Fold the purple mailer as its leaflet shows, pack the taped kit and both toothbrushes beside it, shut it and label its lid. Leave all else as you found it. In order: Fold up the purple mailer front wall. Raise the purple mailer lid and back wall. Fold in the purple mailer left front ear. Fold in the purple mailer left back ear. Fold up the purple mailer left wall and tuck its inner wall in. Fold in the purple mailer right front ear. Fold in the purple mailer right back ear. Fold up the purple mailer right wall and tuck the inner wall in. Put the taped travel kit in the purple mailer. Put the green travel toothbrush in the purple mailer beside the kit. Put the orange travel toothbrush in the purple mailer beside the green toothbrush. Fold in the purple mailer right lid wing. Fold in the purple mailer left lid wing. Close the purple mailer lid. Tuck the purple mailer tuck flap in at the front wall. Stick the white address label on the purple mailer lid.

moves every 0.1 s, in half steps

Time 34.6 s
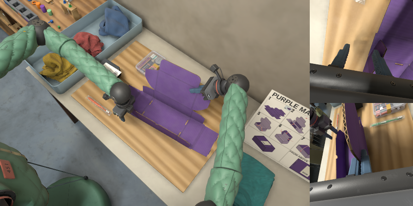C561 R540724394428562529553522582003e537691258 L465761381500600500554500584063e362694455

L561498512e548502483
L568496495500500500481e560506477
L569496492e562504476
L567496498499500498460
L560496486501500497471
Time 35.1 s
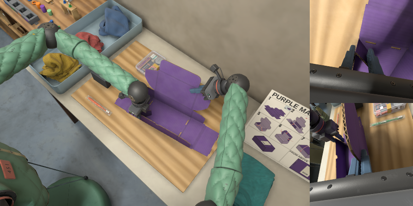C561 R540724394428563529552522582003e537691258 L482761381500600499554501584022e376694450

L546498468502500499482
L529496469
L512496475
hold
L498498496499502498532
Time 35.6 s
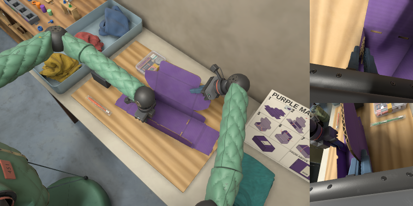C561 R540724394427563528551522583003e537691258 L488761375500600500554500584011e384695446

hold
L497498499499500498500
hold
hold
L497498499500500500497
hold
